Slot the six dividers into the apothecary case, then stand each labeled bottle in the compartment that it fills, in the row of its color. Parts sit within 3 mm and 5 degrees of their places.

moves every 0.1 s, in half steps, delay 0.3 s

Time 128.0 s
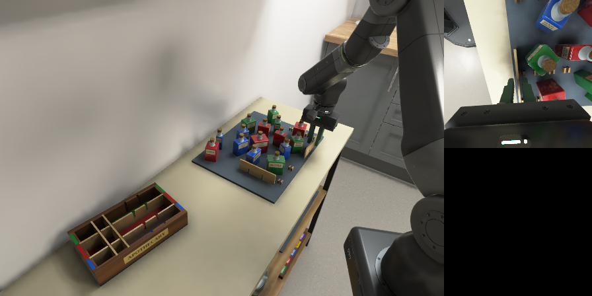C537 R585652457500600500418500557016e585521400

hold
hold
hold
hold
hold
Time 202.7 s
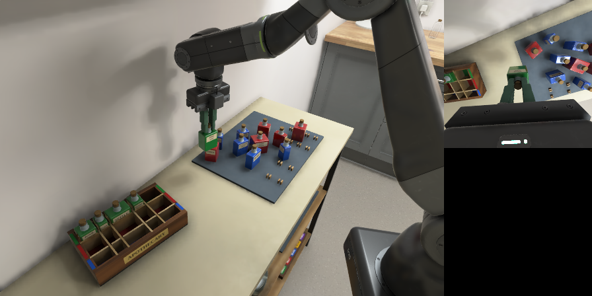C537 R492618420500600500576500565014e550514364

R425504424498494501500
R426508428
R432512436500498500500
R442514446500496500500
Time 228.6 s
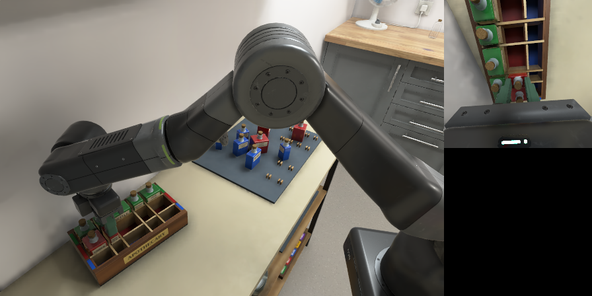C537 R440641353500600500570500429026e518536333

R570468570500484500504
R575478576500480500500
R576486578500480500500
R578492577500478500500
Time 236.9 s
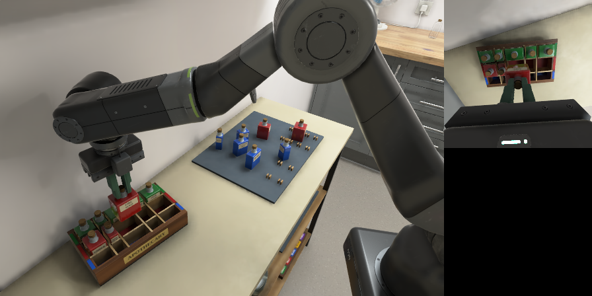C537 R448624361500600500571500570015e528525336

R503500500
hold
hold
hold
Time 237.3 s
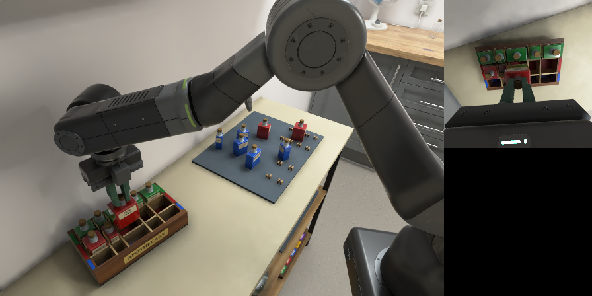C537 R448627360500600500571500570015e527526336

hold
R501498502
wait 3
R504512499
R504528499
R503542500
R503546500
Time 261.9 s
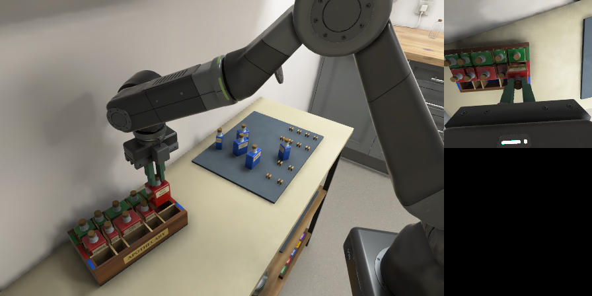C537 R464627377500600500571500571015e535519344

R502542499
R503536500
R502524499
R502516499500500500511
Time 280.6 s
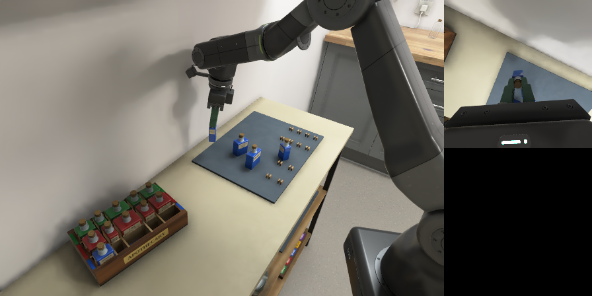C537 R494625438488599501505500600014e550519375

R452484399498472501500
R452484399498472501500
R453486400500472500500
R453486400500470500500
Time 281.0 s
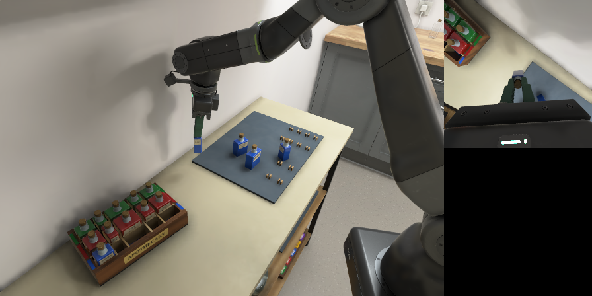C537 R484621419488599499488499599014e549515366

R452486399500470500500
R452486399498470501500
R453486400498470501500
R451486402500472500500
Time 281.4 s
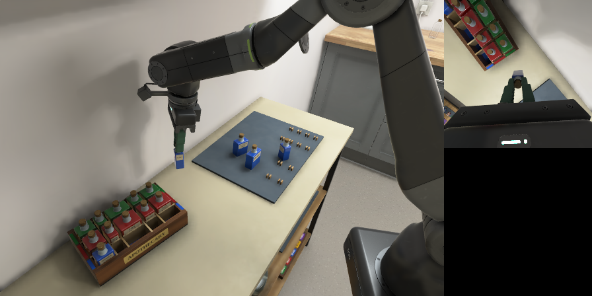C537 R472618395489599496464499593014e545513353

R452490399500472500500
R453494400498474501500
R452498403498476501500
R452504403500478500500
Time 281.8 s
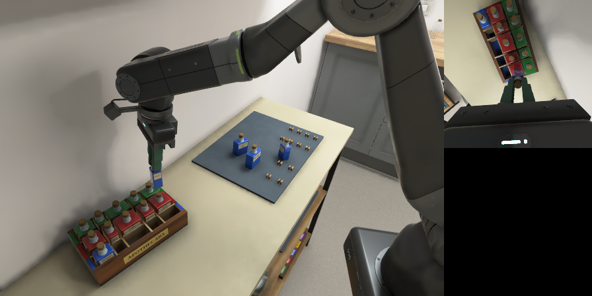C537 R463616376490599494447500585014e543513345

R458516411500484500500
R465524426498488501500
R477534450498492501500
R488538471
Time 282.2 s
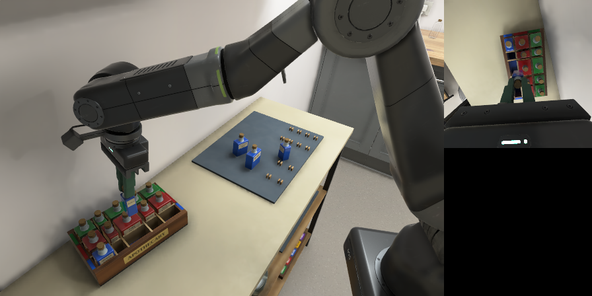C537 R451617353492599493432500573014e536517334

R496532488500498500500
R500520497
R503510500
hold
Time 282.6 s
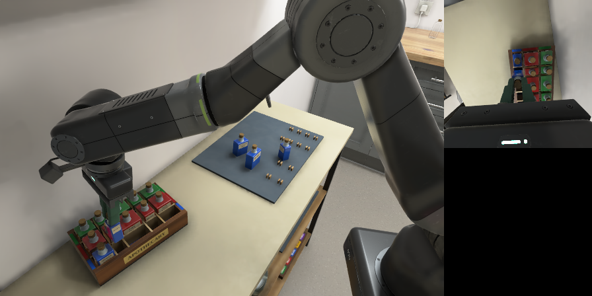C537 R447624345492599492429500571014e532521331

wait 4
R502498503
hold
hold
hold
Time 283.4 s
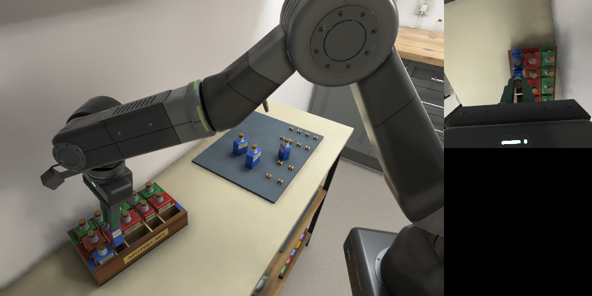C537 R447627345492599492429500570014e530522331

R503514500
R503530500500502500500
R503542500
R502544499
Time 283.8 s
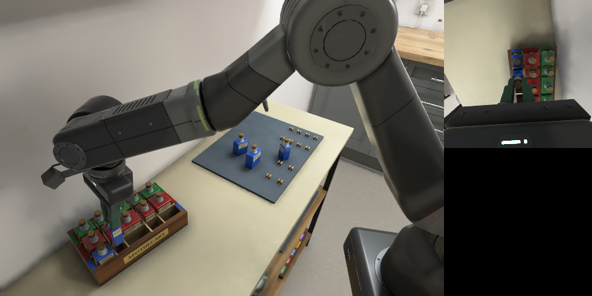C537 R447627346492599492429500570014e530522331

R502544499
R503538500
R503526500
R501516502500500500512
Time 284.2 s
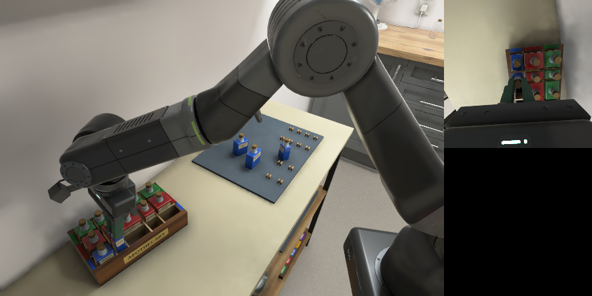C537 R447638345492599492430500571014e526526331

hold
hold
hold
hold
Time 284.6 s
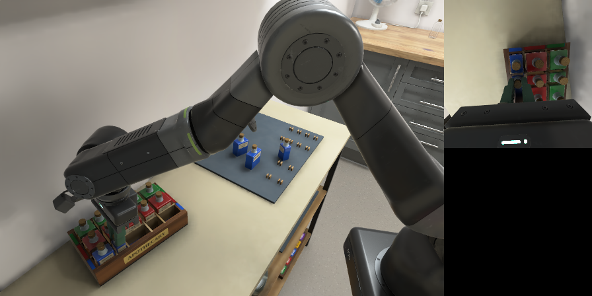C537 R447642346492599492430500571015e524528331

hold
R503482500
R508464504501502502500
R523450520500506503500
R540446540498512501500
R557454560500520500500
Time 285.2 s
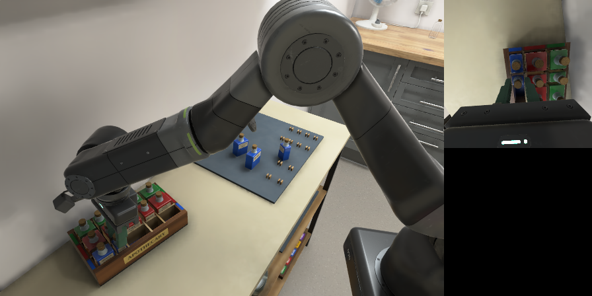C537 R447641346492599492430500571026e525528331

R570468573500526500504
R574480579500530500500
R576488581500534497500
R572492576500536497500
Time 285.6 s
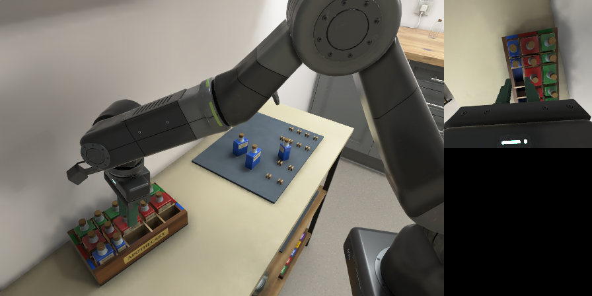C537 R455630354490599493436500577026e534519335

R571494572500538497500
R569496568502538496500
R566498568502538496500
R565500566502536496500
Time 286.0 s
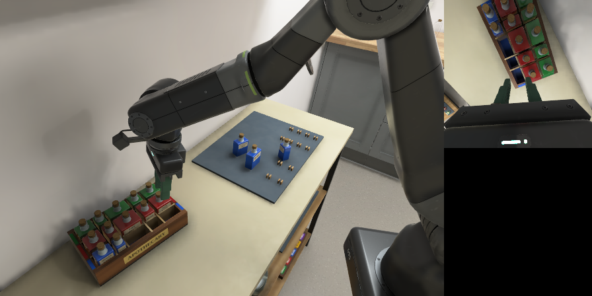C537 R471627371489599495457500591030e543512342

R564498565502536496500
R565498564501538494500
R565498564501538494500
R565498566501536494500
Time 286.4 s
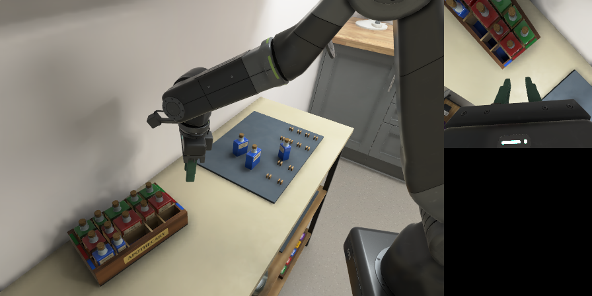C537 R487627388491600499488500599030e551508350

R566498568501536494500
R570500570499538496500
R573500570499536496500
R577502572499536496500
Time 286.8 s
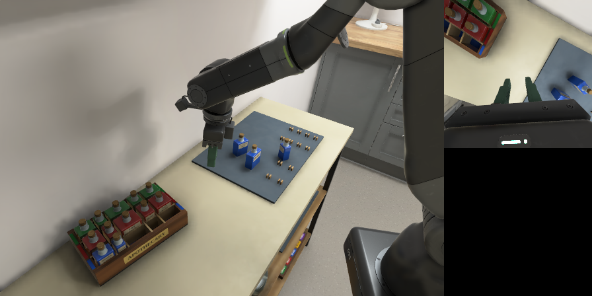C537 R499627401494600501513500599030e555507355

R576506575499534496500
R570510570499528496500
R561514562500522497500
R548520547500514497500
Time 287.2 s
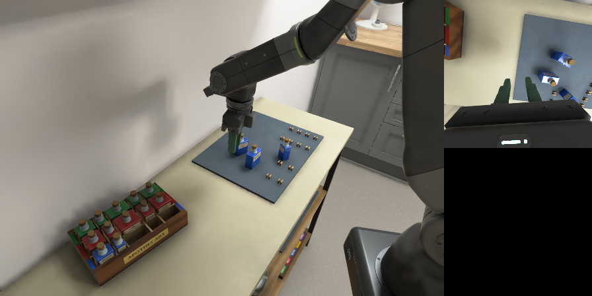C537 R515628416498600501540501592030e560507363

R534524532502510499500
R519522516
R508516504500502500500
R502508499
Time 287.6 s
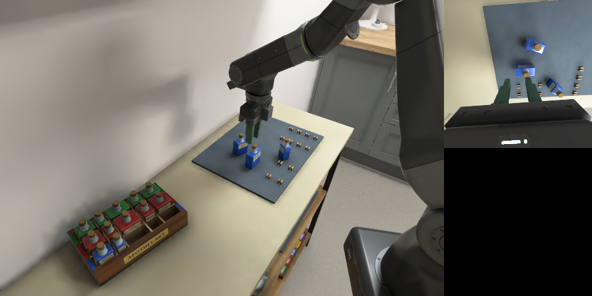C537 R528631430500600500555500583030e563510372

hold
hold
hold
R502498499
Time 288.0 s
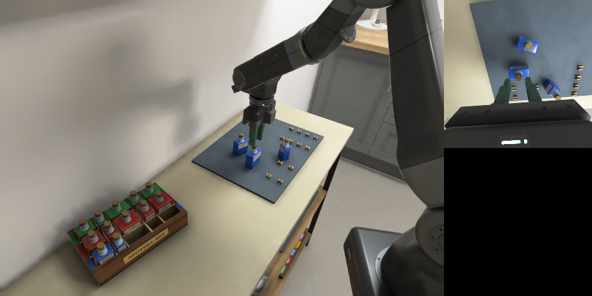C537 R530635433500600500557500582030e562512375

hold
R500498497
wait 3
R503510500
R501522502500502500500
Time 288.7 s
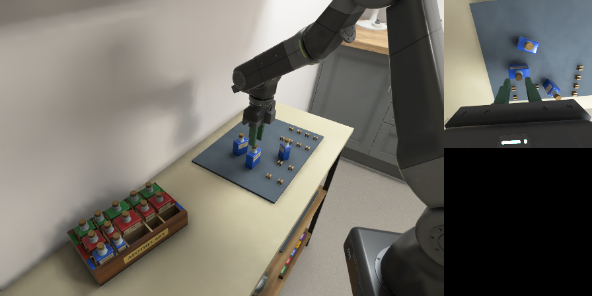C537 R530635433500600500557500582030e562512375

R501530502
R502532499500502500500
R502524499
R500514497
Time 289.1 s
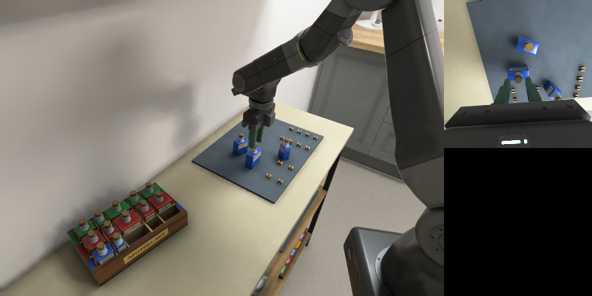C537 R530639433500600500558500581030e561514377

R500506497
hold
hold
R502496499501500502470
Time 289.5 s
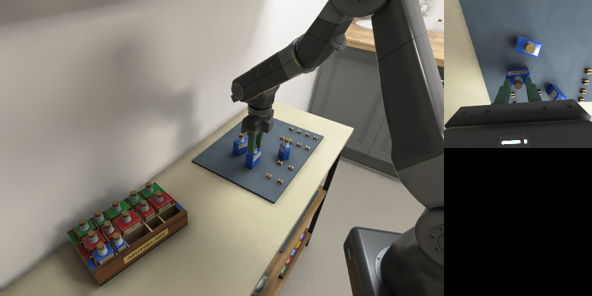C537 R530643433500600500558500581030e559516379

hold
R503498498
hold
hold
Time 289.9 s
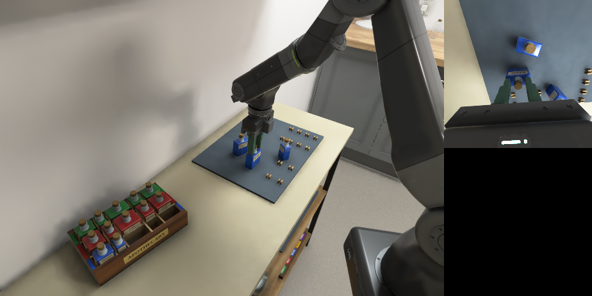C537 R530643433499600500558500581030e559516379

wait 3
R500482497
R499464496
R490448487
R478442474
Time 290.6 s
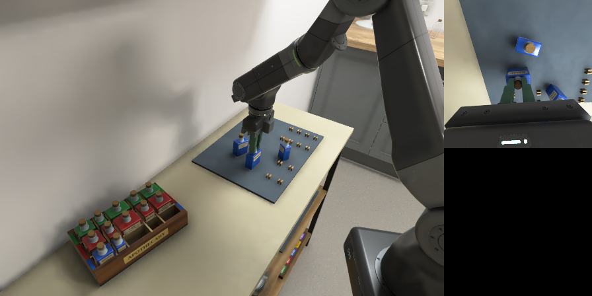C537 R530643433499600500559500581014e559516379

R457446452500502500500
R441454434
R431464424500504500500
R428470421500504500500
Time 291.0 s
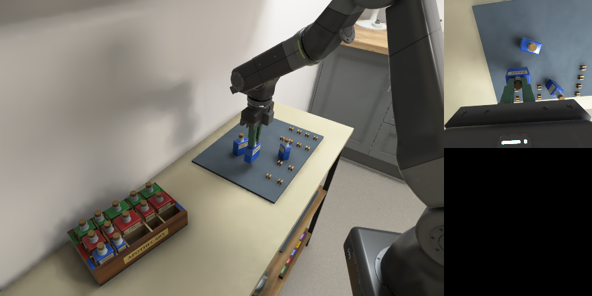C537 R526632429499600500559500581014e562510370

R428476421500504500500
R427478420500506500500
R427480420498506501500
R427480420498506501500
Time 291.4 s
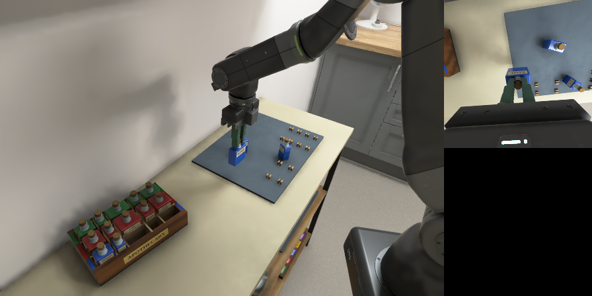C537 R511625413500600501561499579014e558507359

R427482420
R427482420500504500500
R429482418500506500500
R429482418498506501500
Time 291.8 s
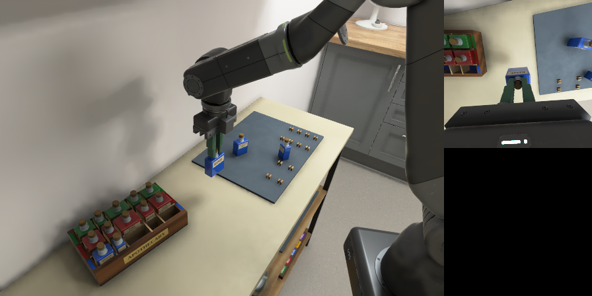C537 R497622398500600500564500577014e555507352

R427484420498506501500
R427488422
R427494420501504502500
R428500421500504503500
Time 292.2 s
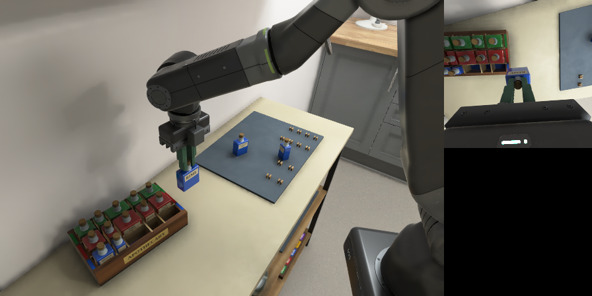C537 R481618381501600500567499574014e549509344

R437512430498504501500
R447524442
R463532460
R479536476
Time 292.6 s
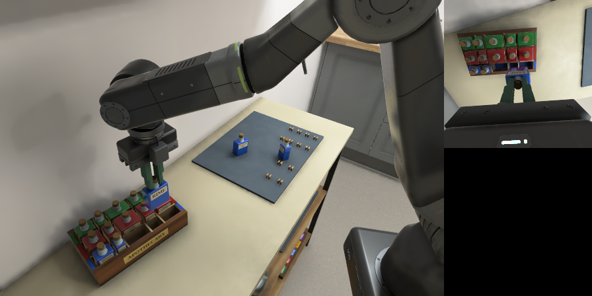C537 R464617363500600501570500572014e541513337

R493530490
R500520497500502500500
R503508500
hold
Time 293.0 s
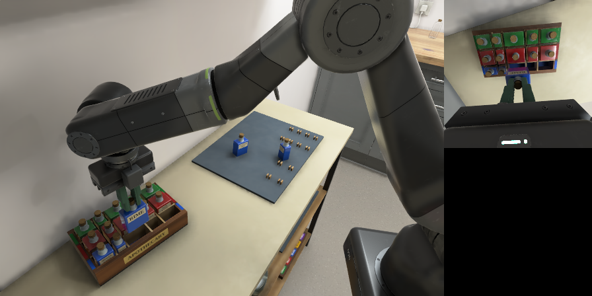C537 R455624354500600500570500571014e533519333

R502498499
hold
R503500500
R501512502
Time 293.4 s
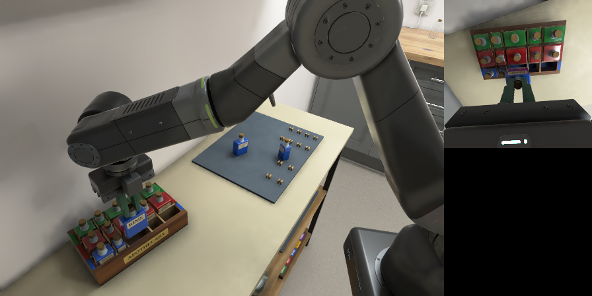C537 R455627353500600500571500571014e532521333

R501528502
R501542502
R503546500
R502542499
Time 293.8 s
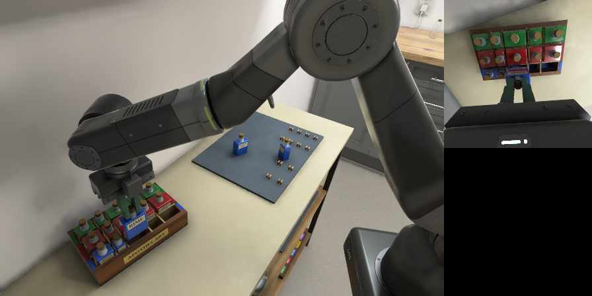C537 R455629354500600500571500571014e531521333

R502536499
R502524499
R503514500501500502511
R503506500
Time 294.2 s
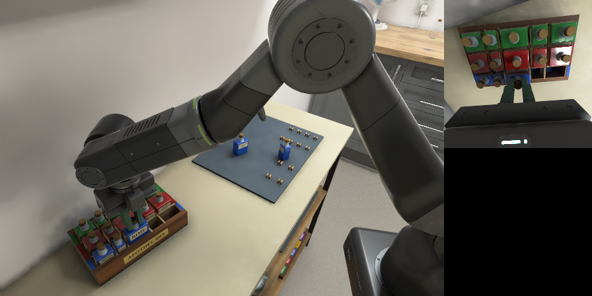C537 R455639354500600500571500571014e527525333

hold
hold
hold
hold
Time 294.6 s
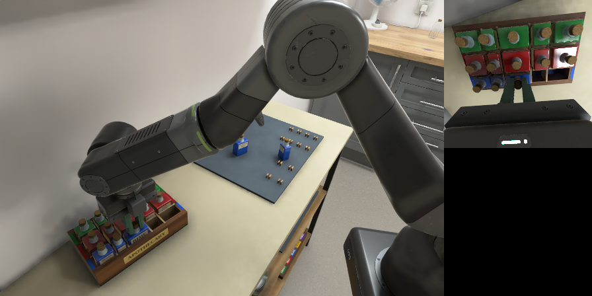C537 R455642354500600500571500571014e526527333

hold
hold
hold
hold
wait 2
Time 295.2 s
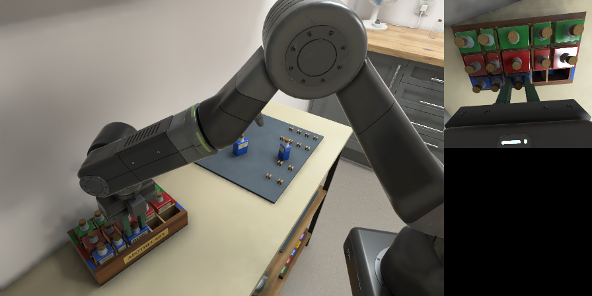C537 R455642354500600500571500571025e526527333

R503484500
R505466504500498500500
R520452517500496500500
R540448533500494500500
R560454550500488500500
R572466563500482500504
R579478568500480500500
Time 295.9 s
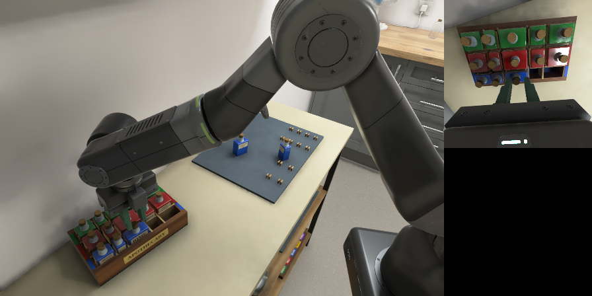C537 R457636355500600501570500572025e529523333

R580486570500478500500
R583492570500474500500
R583494570499472498500
R582496569502472499500
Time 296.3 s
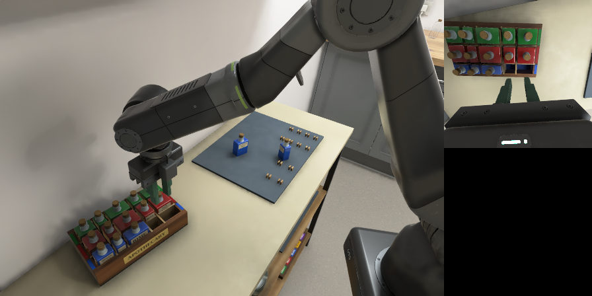C537 R473628370499600500559500581029e542512341

R582498569502470499500
R582498569502468499500
R580498570502468499500
R582498569500468500500
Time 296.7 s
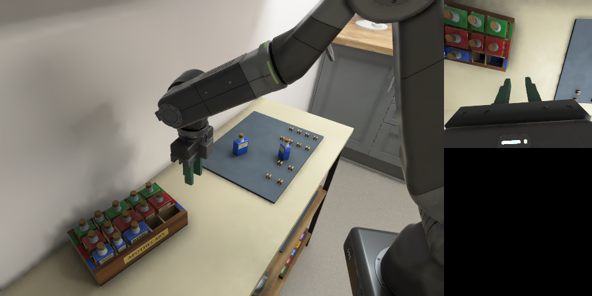C537 R489627383499600500543500590029e549509347

R582498569500468500500
R583498570502468499500
R583498570502468499500
R582498569502470499500
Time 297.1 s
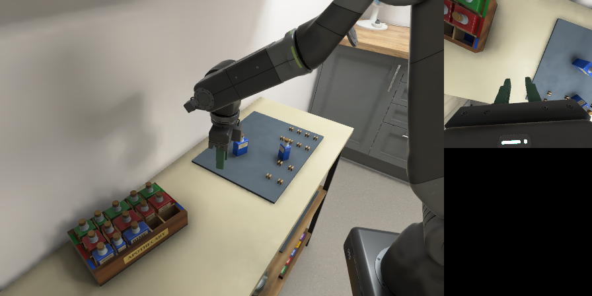C537 R506627399499600500520500598029e557506354

R582498569502470499500
R580500567502472499500
R580500567500474500500
R580504567500476500500
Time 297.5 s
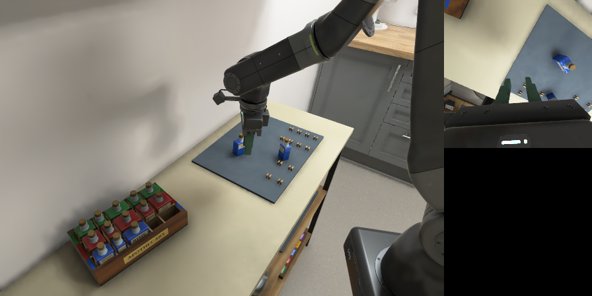C537 R526627416500600500494500600029e566505363

R580506567502478499500
R571510562502482499500
R561514552502486499500
R548520537502490499500
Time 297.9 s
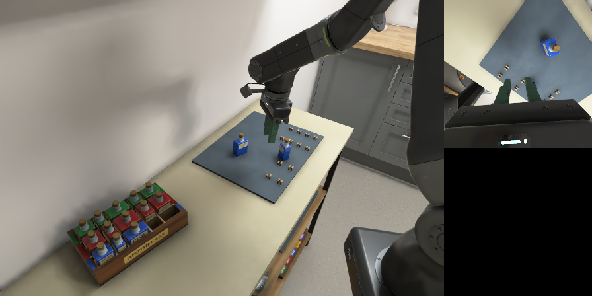C537 R541628430499600499477500597029e571505370

R532524526502494499500
R518522514
R508516504500498500500
R502508499
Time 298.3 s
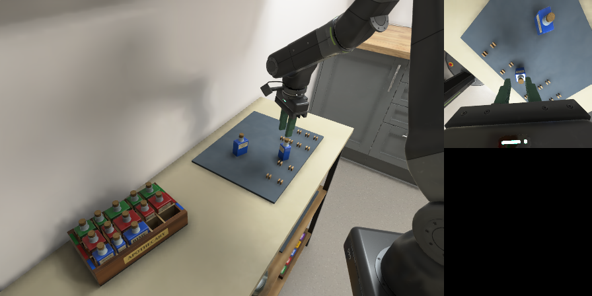C537 R555631441500600500466500594029e575508378

hold
hold
hold
R500498497
